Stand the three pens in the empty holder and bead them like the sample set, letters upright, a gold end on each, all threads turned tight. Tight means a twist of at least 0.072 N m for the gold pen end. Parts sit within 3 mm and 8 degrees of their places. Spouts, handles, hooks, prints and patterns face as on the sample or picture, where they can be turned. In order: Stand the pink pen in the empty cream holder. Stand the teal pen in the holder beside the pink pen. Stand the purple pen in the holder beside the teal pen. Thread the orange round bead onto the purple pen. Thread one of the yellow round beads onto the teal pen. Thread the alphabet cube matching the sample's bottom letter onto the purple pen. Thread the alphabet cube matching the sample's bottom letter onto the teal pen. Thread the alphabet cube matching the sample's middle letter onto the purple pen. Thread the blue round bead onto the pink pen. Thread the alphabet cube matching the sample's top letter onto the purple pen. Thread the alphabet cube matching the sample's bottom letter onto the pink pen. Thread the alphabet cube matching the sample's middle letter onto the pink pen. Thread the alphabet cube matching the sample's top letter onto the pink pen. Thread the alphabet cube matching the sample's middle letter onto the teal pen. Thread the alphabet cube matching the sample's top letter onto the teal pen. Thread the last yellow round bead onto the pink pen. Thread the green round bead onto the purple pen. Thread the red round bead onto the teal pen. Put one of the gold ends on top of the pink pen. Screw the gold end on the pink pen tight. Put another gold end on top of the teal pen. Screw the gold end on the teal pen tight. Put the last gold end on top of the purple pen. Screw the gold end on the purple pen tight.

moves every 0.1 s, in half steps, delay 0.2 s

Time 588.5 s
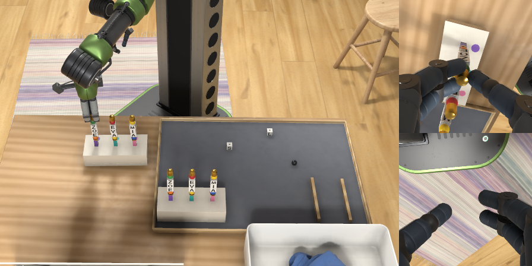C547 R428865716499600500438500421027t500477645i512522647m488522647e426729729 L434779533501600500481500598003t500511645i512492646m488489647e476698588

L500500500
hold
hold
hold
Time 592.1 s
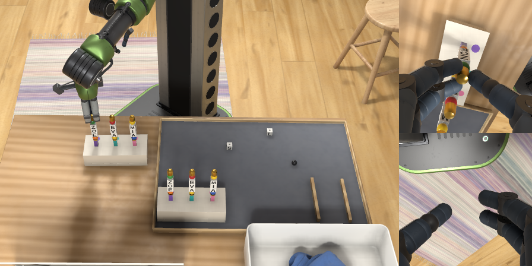C547 R428865716499600500438500421027t500477645i512522647m488522647e426729728 L434779533500600501481499598005t500511645i512488646m488490646e477698588

L500500500498390500500
L498500500498380500500i500498500
L498500500500378500500t500501500i500499500m500498500
L498502500500378500500t500501500
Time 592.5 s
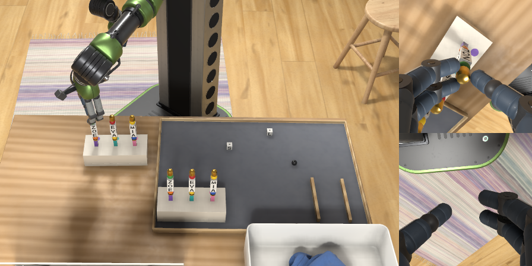C547 R428865716499600500438500421027t500477645i512522647m488522647e426729729 L434778532501600500439501579011t500514645i512486646m488487646e481704593

L498502500500378502500t500502500
L500500500498378502500
L502500500498378500500
L502500500498378500500m500499500
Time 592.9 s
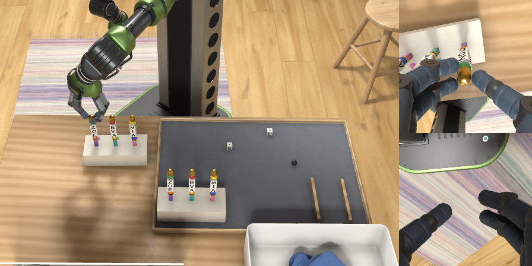C547 R428865716499600500438500421027t500477645i512522647m488522647e426729729 L433779532501600501401501514013t500516645i512485646m488486646e487715605

L500500500498378500500
L500500500498386502500t500497500i500503500m500503500
L500502500498424502500t500496500i500504500m500504500
L500502500498474502500
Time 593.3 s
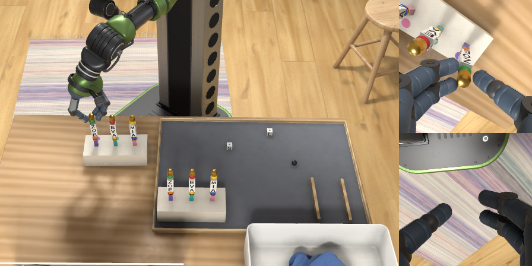C547 R428865716499600500438500421027t500477645i512522647m488522647e426729728 L434778531501600501419502442014t500516645i512485646m488485646e490720615

L500504502500536500500t500496500i500504500m500504500
L499502504500582500500t500501500i500504500m500499500
L499502504500608500500i500504500
L499502504500618502500t500502500i500504500
